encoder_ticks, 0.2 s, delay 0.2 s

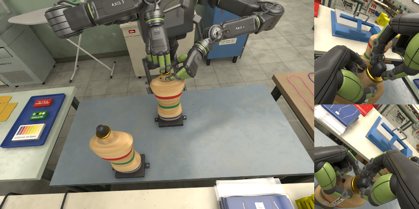R joints 110 39 -87 125 75 -98 94, 424 -121 365, 0 -1 -100, 98 -19 0, 17, tips 12 30 124, 24 62 125, 6 62 126, -10 42 56, -22 42 51. L joints 78 34 -84 117 45 -31 112, 425 -110 327, -22 -86 -46, -97 24 0, 20, tips 15 -23 124, 16 -73 125, 6 -45 63, -10 -43 56, -22 -42 51. Torso joints 444. Base. Camera 881 -232 738, -62 8 -78, 27 96 -11
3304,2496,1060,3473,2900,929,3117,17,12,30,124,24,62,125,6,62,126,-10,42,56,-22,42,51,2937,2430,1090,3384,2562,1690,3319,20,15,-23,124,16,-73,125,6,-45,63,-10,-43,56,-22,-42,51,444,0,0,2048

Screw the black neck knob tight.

3303,2492,1060,3472,2900,928,3118,3,20,51,117,22,51,121,5,51,120,-10,43,55,-21,42,51,2934,2432,1091,3385,2559,1689,3320,6,18,-44,118,18,-50,119,6,-45,62,-11,-42,56,-22,-42,50,444,0,0,2048
